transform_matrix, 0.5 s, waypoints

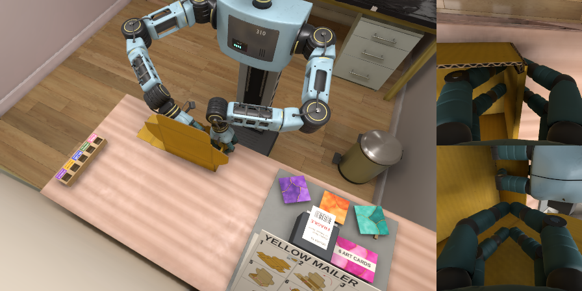R 517 -8 101, 8 74 -67, 1 67 74, 0, tips 19 -6 132, 19 8 132, -19 7 132, -19 -7 132. L 459 66 32, -1 15 -99, -6 99 15, 7, tips 19 14 129, 19 -10 128, -19 -10 128, -19 13 129. Base. Camera 888 258 911, -42 -22 -88, -46 89 0
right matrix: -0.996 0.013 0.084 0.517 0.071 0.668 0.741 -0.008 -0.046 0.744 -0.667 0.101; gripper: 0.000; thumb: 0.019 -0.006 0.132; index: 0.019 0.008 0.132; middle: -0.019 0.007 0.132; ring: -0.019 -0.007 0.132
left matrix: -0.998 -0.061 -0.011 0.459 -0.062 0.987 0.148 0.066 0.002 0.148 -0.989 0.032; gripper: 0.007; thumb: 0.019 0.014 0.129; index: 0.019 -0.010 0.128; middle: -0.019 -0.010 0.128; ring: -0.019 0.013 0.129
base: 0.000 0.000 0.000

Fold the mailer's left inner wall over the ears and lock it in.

right matrix: -0.995 0.014 0.094 0.523 0.082 0.624 0.777 0.064 -0.048 0.782 -0.622 0.095; thumb: 0.019 -0.001 0.130; index: 0.019 0.004 0.129; middle: -0.019 0.000 0.129; ring: -0.019 0.000 0.129
left matrix: -0.998 -0.059 -0.007 0.459 -0.059 0.988 0.144 0.066 -0.002 0.144 -0.990 0.032; gripper: 0.000; thumb: 0.019 0.011 0.128; index: 0.019 -0.005 0.126; middle: -0.019 -0.005 0.126; ring: -0.019 0.005 0.126
base: 0.000 -0.001 0.000
